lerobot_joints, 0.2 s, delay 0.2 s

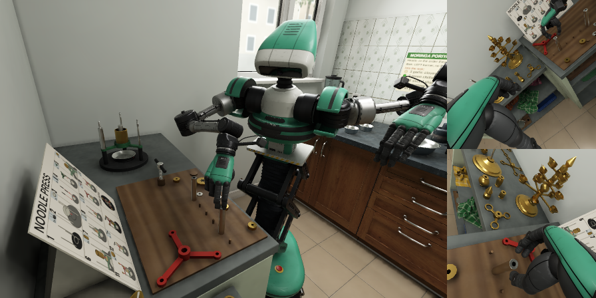R joints 77 23 -70 101 43 -81 50, 533 38 133, 0 0 -100, 94 35 0, 32, tips 15 24 124, 24 70 125, 7 70 126, -10 40 66, -22 39 59. L joints 79 123 -48 121 128 -72 -25, 322 411 321, 1 0 -100, -87 50 -1, 96, tips 15 12 123, 21 -106 124, 4 -106 125, -13 -107 122, -28 -104 102. Torso joints 230. Base. Camera 1003 339 539, -77 -51 -39, -57 82 5
{"right_j1.pos": 76.7, "right_j2.pos": 22.6, "right_j3.pos": -69.8, "right_j4.pos": 100.5, "right_j5.pos": 43.3, "right_j6.pos": -80.7, "right_j7.pos": 50.5, "right_grip.pos": 33, "right_thumb_x.pos": 15.1, "right_thumb_y.pos": 23.6, "right_thumb_z.pos": 124.0, "right_index_x.pos": 23.6, "right_index_y.pos": 70.1, "right_index_z.pos": 125.3, "right_middle_x.pos": 6.7, "right_middle_y.pos": 70.5, "right_middle_z.pos": 125.6, "right_ring_x.pos": -10.1, "right_ring_y.pos": 40.1, "right_ring_z.pos": 65.7, "right_little_x.pos": -21.5, "right_little_y.pos": 39.1, "right_little_z.pos": 59.2, "left_j1.pos": 79.1, "left_j2.pos": 122.7, "left_j3.pos": -47.6, "left_j4.pos": 120.9, "left_j5.pos": 128.2, "left_j6.pos": -72.2, "left_j7.pos": -24.7, "left_grip.pos": 100, "left_thumb_x.pos": 15.1, "left_thumb_y.pos": 12.0, "left_thumb_z.pos": 123.1, "left_index_x.pos": 21.1, "left_index_y.pos": -105.7, "left_index_z.pos": 124.2, "left_middle_x.pos": 4.0, "left_middle_y.pos": -106.2, "left_middle_z.pos": 125.3, "left_ring_x.pos": -12.5, "left_ring_y.pos": -106.9, "left_ring_z.pos": 121.5, "left_little_x.pos": -28.1, "left_little_y.pos": -104.4, "left_little_z.pos": 102.2, "t1.pos": 230.3, "forward.pos": 0.0, "left.pos": 0.0, "turn_left.pos": 0.0}

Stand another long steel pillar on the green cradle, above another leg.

{"right_j1.pos": 73.7, "right_j2.pos": 23.0, "right_j3.pos": -71.5, "right_j4.pos": 99.8, "right_j5.pos": 40.3, "right_j6.pos": -77.6, "right_j7.pos": 50.9, "right_grip.pos": 32, "right_thumb_x.pos": 15.3, "right_thumb_y.pos": 23.8, "right_thumb_z.pos": 124.0, "right_index_x.pos": 23.6, "right_index_y.pos": 68.6, "right_index_z.pos": 125.3, "right_middle_x.pos": 6.6, "right_middle_y.pos": 69.0, "right_middle_z.pos": 125.6, "right_ring_x.pos": -10.3, "right_ring_y.pos": 40.2, "right_ring_z.pos": 65.0, "right_little_x.pos": -21.4, "right_little_y.pos": 38.4, "right_little_z.pos": 58.7, "left_j1.pos": 79.1, "left_j2.pos": 122.7, "left_j3.pos": -47.6, "left_j4.pos": 120.9, "left_j5.pos": 128.2, "left_j6.pos": -72.2, "left_j7.pos": -24.7, "left_grip.pos": 100, "left_thumb_x.pos": 15.1, "left_thumb_y.pos": 12.0, "left_thumb_z.pos": 123.1, "left_index_x.pos": 21.1, "left_index_y.pos": -105.7, "left_index_z.pos": 124.2, "left_middle_x.pos": 3.9, "left_middle_y.pos": -106.2, "left_middle_z.pos": 125.3, "left_ring_x.pos": -12.6, "left_ring_y.pos": -106.9, "left_ring_z.pos": 121.5, "left_little_x.pos": -28.2, "left_little_y.pos": -104.4, "left_little_z.pos": 102.2, "t1.pos": 230.2, "forward.pos": 0.0, "left.pos": 0.0, "turn_left.pos": 0.0}
